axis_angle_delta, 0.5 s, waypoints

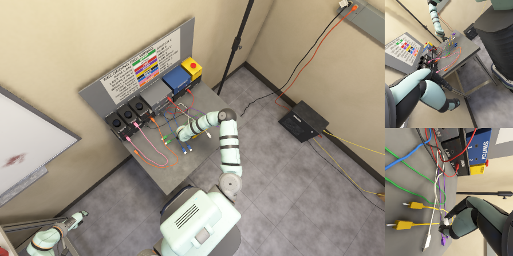R 411 -403 76, -43 -39 -81, 67 -74 0, 6, tips 13 25 104, 13 50 105, 5 38 53. L 412 369 236, 0 0 -100, -26 97 0, 13, tips 13 -22 104, 13 -57 105, 5 -37 62. Base. Camera 158 -14 1304, 22 -27 -94, -68 -73 6

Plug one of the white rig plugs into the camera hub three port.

right position: 4.9 9.0 0.1; rotation: -0.01 0.00 1.00 36.1; gripper: 0.0; thumb: 0.2 1.7 -0.6; index: 0.3 -1.6 -0.7; middle: 0.0 0.0 0.0
left position: 0.0 0.0 0.0; gripper: 1.3; thumb: 0.0 0.0 0.0; index: 0.0 0.0 0.0; middle: 0.0 0.0 0.0
base: 0.0 0.0 0.0
